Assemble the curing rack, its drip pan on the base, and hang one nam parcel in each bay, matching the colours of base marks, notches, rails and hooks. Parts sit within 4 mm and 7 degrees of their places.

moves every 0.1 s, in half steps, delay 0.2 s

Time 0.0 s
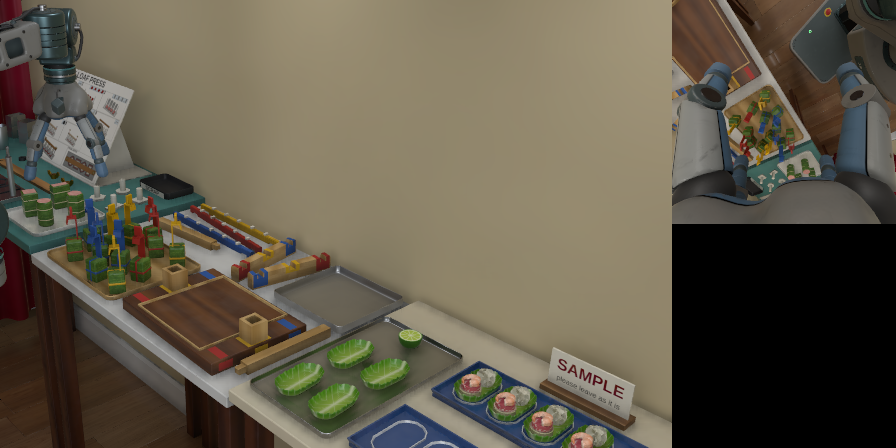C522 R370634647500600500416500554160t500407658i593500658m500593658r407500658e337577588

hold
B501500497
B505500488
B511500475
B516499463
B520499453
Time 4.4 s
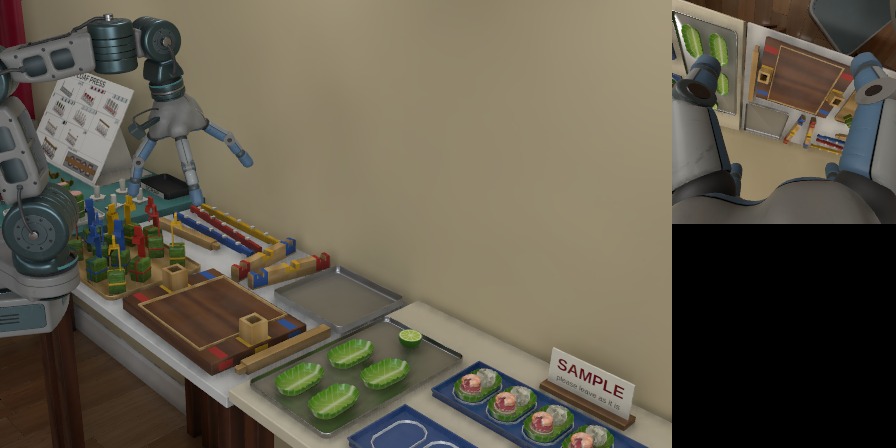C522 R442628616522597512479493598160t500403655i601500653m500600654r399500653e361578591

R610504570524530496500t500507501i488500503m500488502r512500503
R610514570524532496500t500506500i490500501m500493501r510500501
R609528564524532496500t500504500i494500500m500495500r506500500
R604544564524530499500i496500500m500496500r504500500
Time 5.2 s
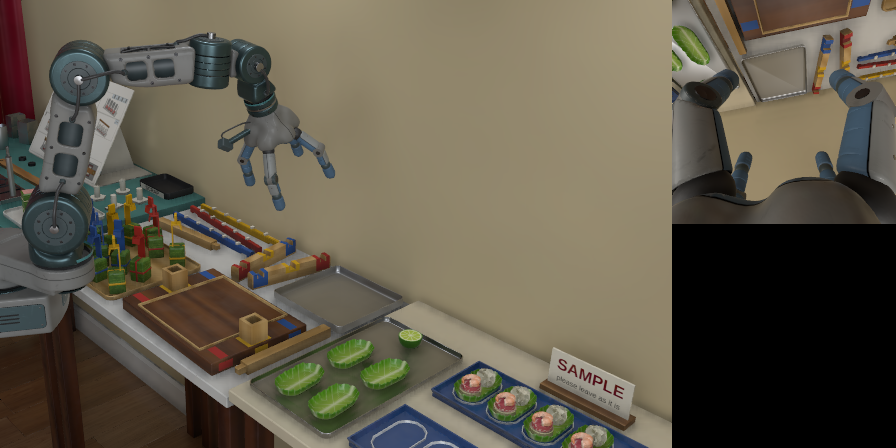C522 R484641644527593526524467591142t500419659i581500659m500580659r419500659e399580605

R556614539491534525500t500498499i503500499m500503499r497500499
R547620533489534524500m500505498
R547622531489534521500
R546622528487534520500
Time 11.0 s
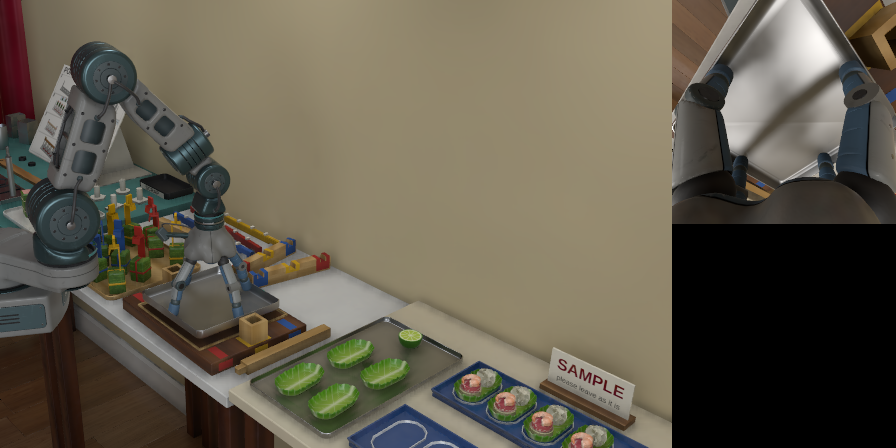C522 R441702635500600500574500567160t500409658i596500656m500589660r406500657e400581613

R500498500500502500500t500473485m500542471
R500506500t500472485m500543471r490500495
R502514501t500472484m500544470
R502518501t500471483m500545470
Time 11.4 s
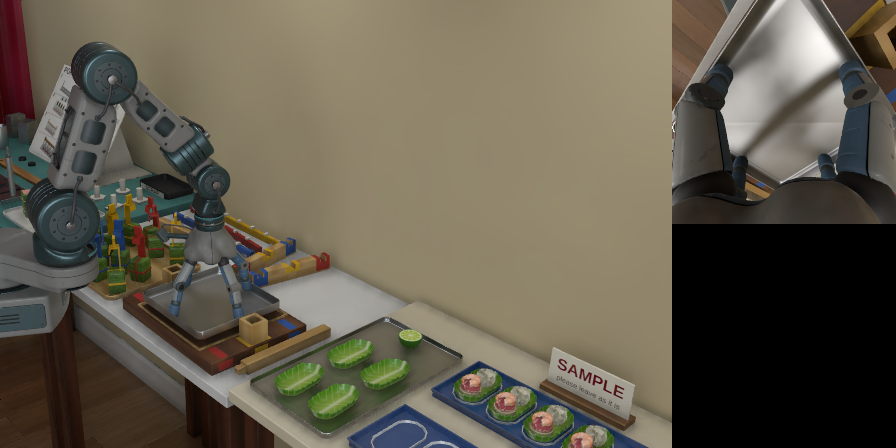C522 R441702635500600500575500566160t500409658i596500656m500589657r406500657e401582613

R501516503t500470482
R497510501t500469481m500546466r489500495
hold
Rt500468480m500545467
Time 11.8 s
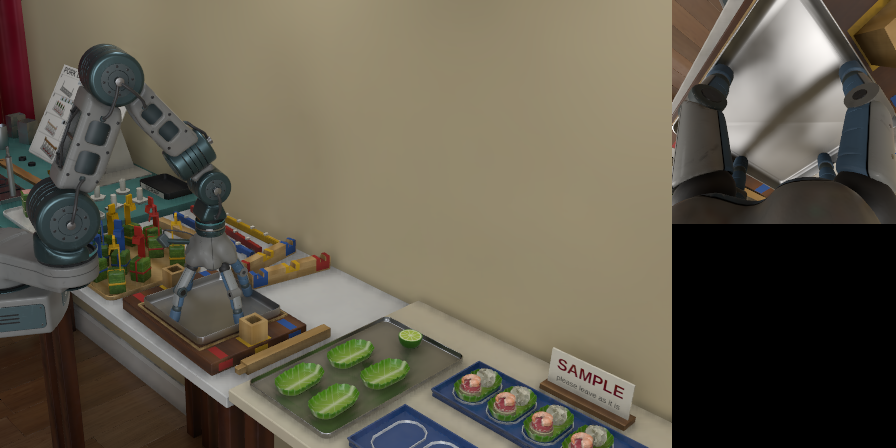C522 R441705636500600500575500566160t500409658i596500656m500589660r406500657e403583614

Rt500467479
Rt500495498m500506496r499500499
Rt500496499m500506497r499500500
Ri499500501m500506497
Rt500497499i498500501m500505498r500500501
Rt500497499r501500500
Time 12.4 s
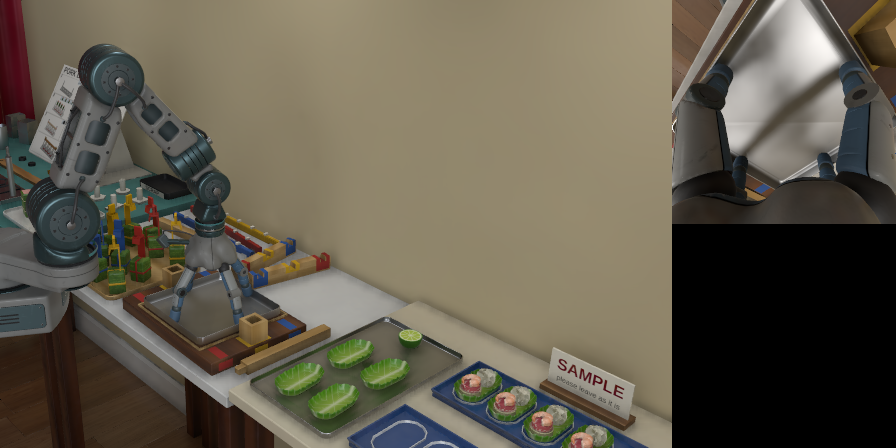C522 R441705636500600500575500566160t500409658i596500656m500589659r406500657e403583614

Rr501500500
Rt500497499
Rm500506498
Rt500496498
Rt500501498i494500500m500500498r505500500
Rt500502498m500499498
Rt500503499r505500500
Rm500498500
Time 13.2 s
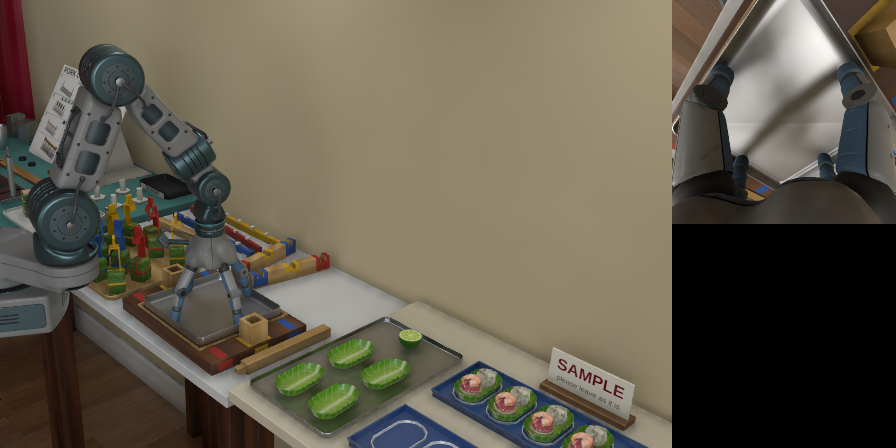C522 R441706636500600500575500566160t500410658i591500657m500589658r409500658e403583615

Rt500515504i478500505m500478505r522500505
Rt500528504i458500504m500459504r542500504
Rt500529503i456500503m500456503r544500503
Rt500516501i472500501m500473501r528500501
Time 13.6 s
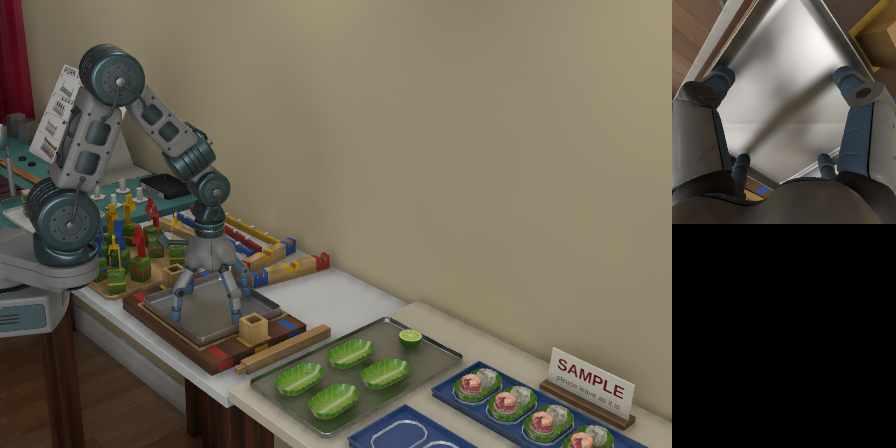C522 R441705636500600500575500566145t500417659i582500659m500582659r418500659e403582614

Rt500498500i495500500m500499500r505500500
Rt500475497i534500495m500541494r466500495
Ri541500492m500548491r459500492
Ri544500490m500543489r456500490
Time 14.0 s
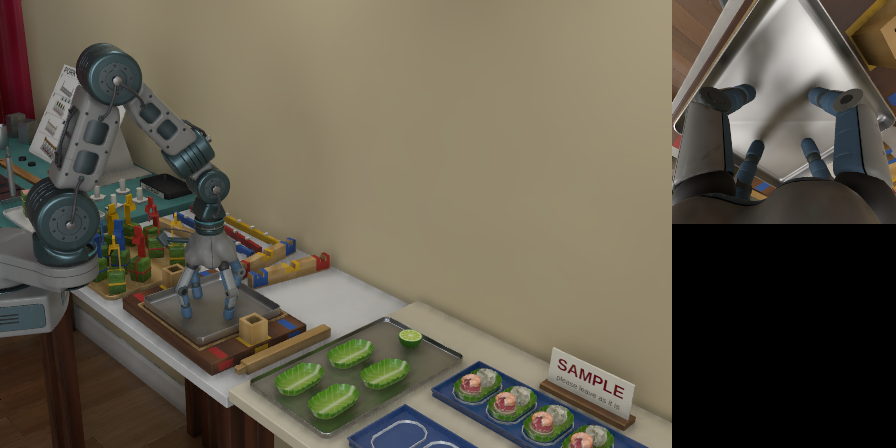C522 R441704636501600501575499566097t500436661i555500661m500552662r445500661e402582614

Rt500494498i529500489m500512496r471500489
Rt500497499i507500497m500497501r493500497
Ri493500503m500494503r505500502
R500494500500500500500t500507500i484500504m500486502r514500503 B500500500
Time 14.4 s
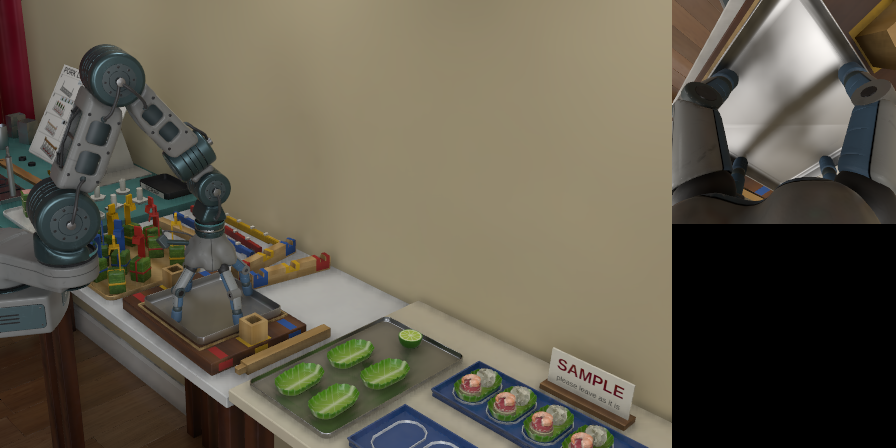C522 R441706635500600500575500566157t500415658i596500654m500592655r405500654e403583615

R498476499t500512500i480500504m500485501r520500503
R498452503501502498500t500512500i483500502m500487500r517500502
R497422515504510498500t500511500i487500501m500488500r515500501
R494398527507518497500t500512500i488500500m500488500r513500500
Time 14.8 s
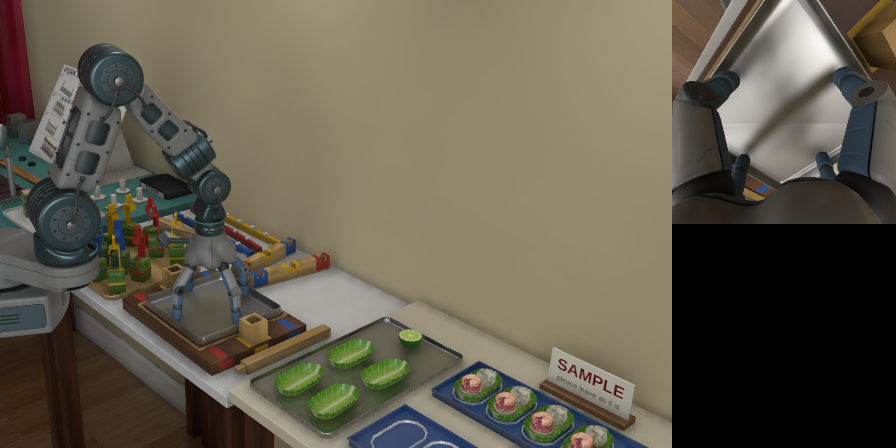C522 R441702636500600500575500566136t500423658i581500657m500578658r419500657e399581613

R491386535511530495500t500512500i488500500m500488500r513500500
R490382537515536495500t500512500i489500500m500488500r512500500
R492382538517538497500t500512500i488500500m500488500r513500500
R492382538517540497500t500512500i488500500m500488500r513500500
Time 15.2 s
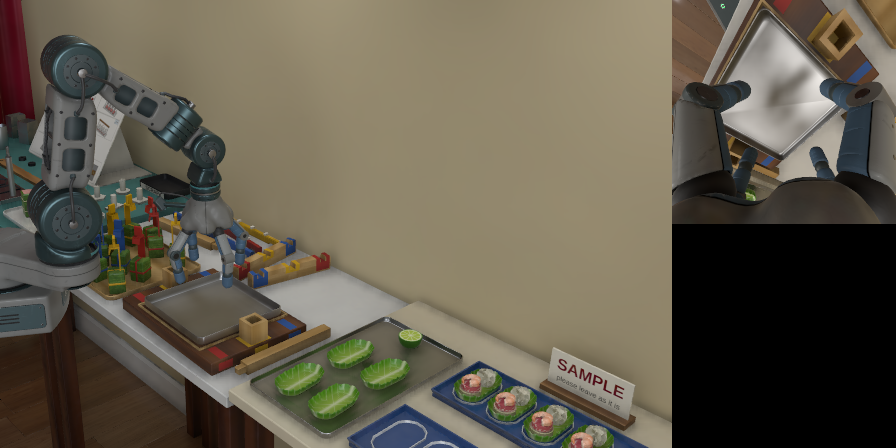C522 R439681641504600506585494553109t500437658i567500658m500565657r434500657e383577605

R491380539516540498500t500512500i488500500m500488500r512500500
R491382542517538499500t500512500i488500500m500488500r512500500
R491386549519538500500t500512500i488500500m500488500r512500500e481504490
R489392557519538500500t500512500i488500500m500488500r512500500e496502495
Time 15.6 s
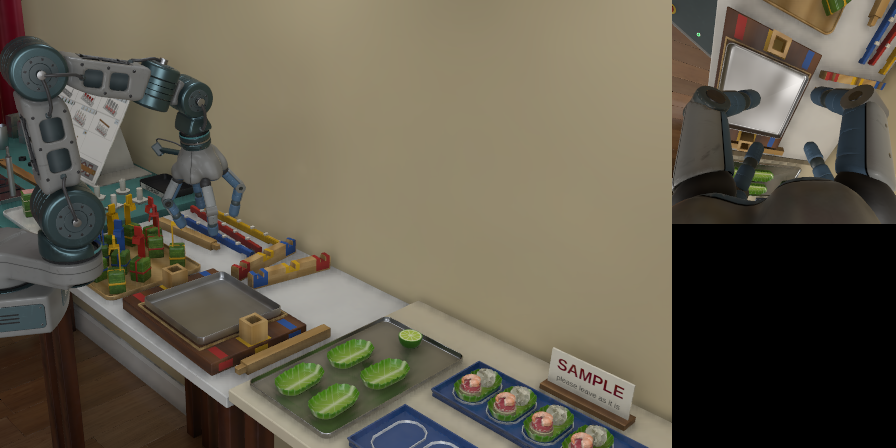C522 R437655650510598516596486525081t500451658i554500658m500551658r448500657e371578600

R484400571519538503500t500505500i488500500m500488500r512500500
R482412586520538506500t500505500i488500500m500495500r506500500
R482430601519536515500t500503500i494500500m500495500r505500500
R481448612521534523500t500502499i497500499m500497499
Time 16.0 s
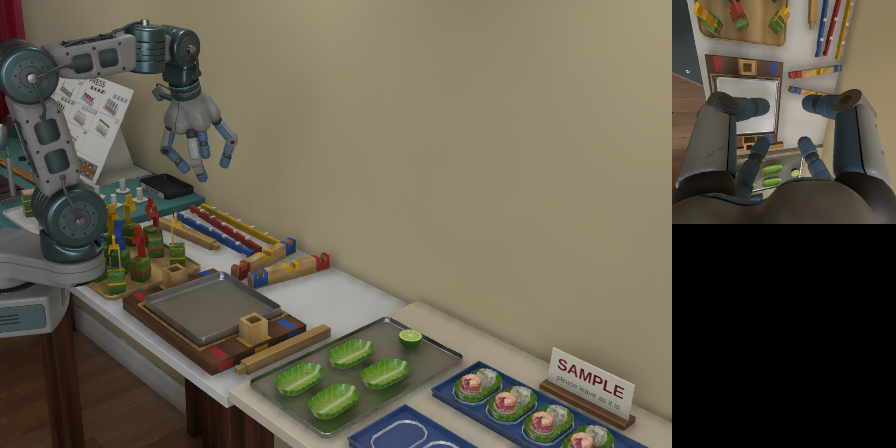C522 R434632663515595526599486495056t500463658i540500658m500538658r461500657e372578600

R480470618519534526500t500514495i480500492m500478492r521500492
R476484623517534528500t500502499i496500499m500497499r503500499
R474494627516534530500t500509498i486500496m500488496r513500496
R478502624515532532500t500493503i508500504m500509504r492500504
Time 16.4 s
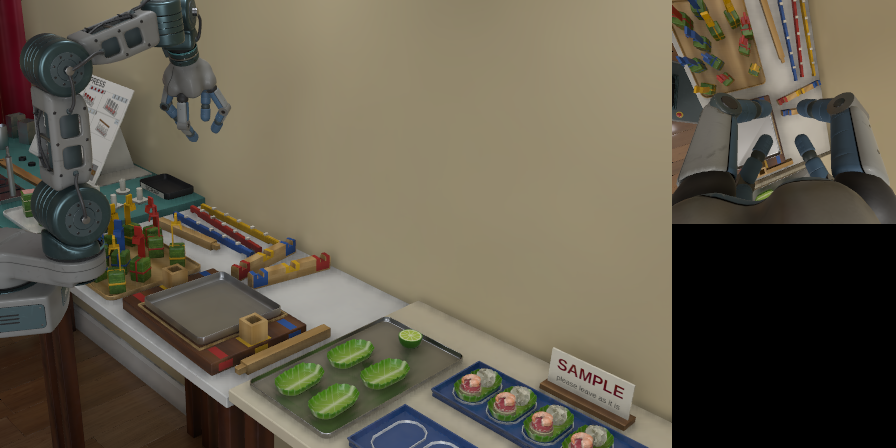C522 R429622686508594534595504469037t500471655i528500655m500527655r472500655e387577613

R479510623515532532500t500495502i507500503
R477520619514532530500i509500503
R476536613512532532500
R481558602508532532500m500502500r498500500
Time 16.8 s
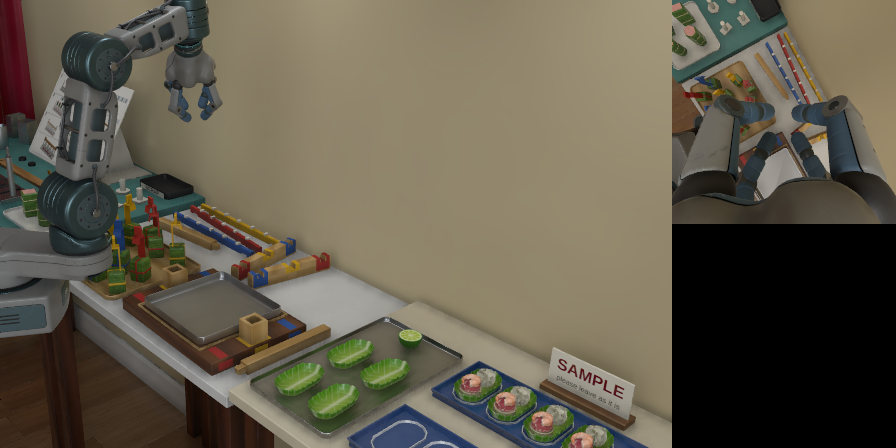C522 R423623713496590543581528449044t500467657i531500657m500531657r469500657e396580631

R488584583498534532500
R490602563491532532500
R496616538487532530500e526526544
R501624517485532531500
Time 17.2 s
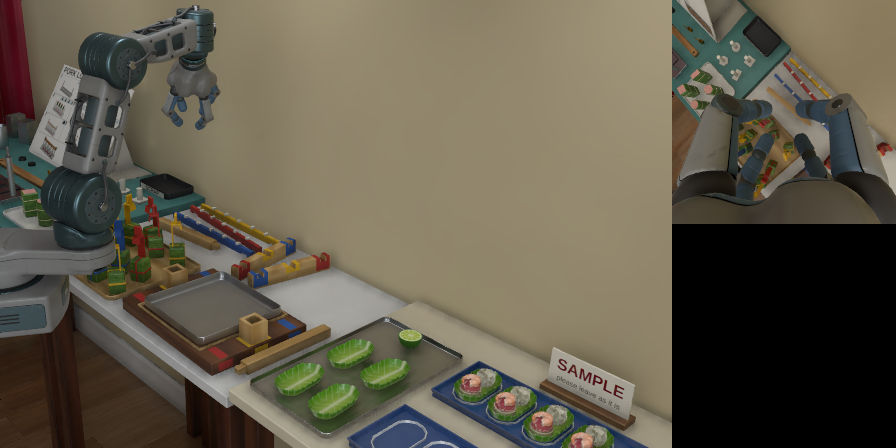C522 R418637733485588545558545432048t500466657i533500657m500534657r466500657e400583644

R502626504483532530500
R503628502481532528500
R503628499481532528500
R501626498481530526500
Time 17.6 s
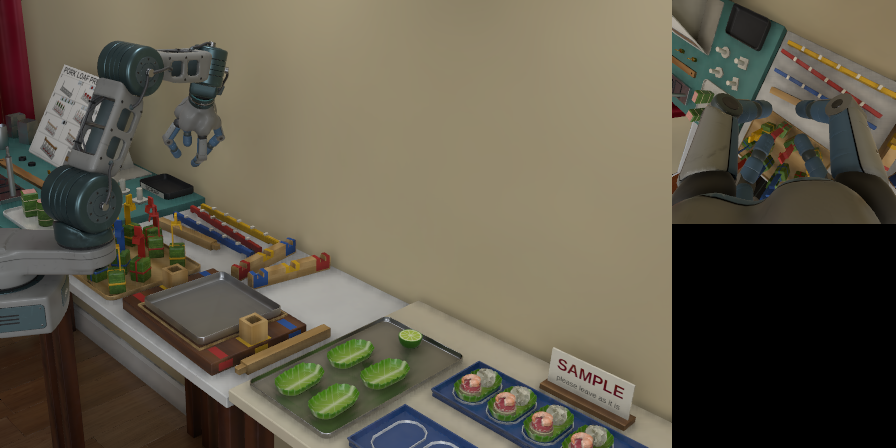C522 R417660737476589539534546418048t500466657i533500657m500534657r466500657e404588650

R501622498483526522500
R502612501486520517500e535556537
R503584499
R502552497499504502500
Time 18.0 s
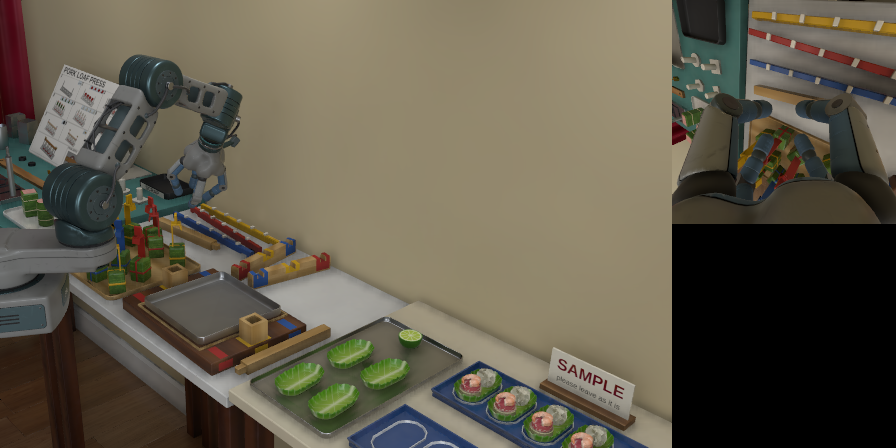C522 R417690737466588532504535406048t500466657i533500657m500534657r466500657e414601663

R498522499
hold
hold
hold
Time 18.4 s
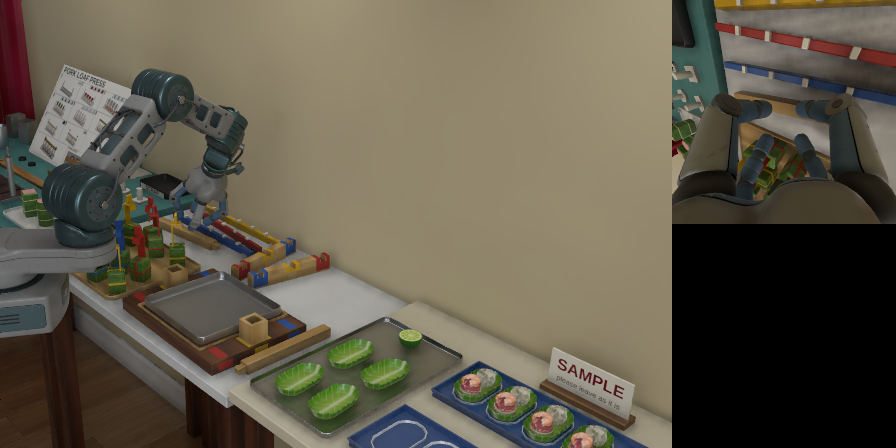C522 R417700737465588531501533406048t500466657i533500657m500534657r466500657e415604665

R500494500508480491500
R500486500517460482500
R498480499524448478500
R498476499528440473500
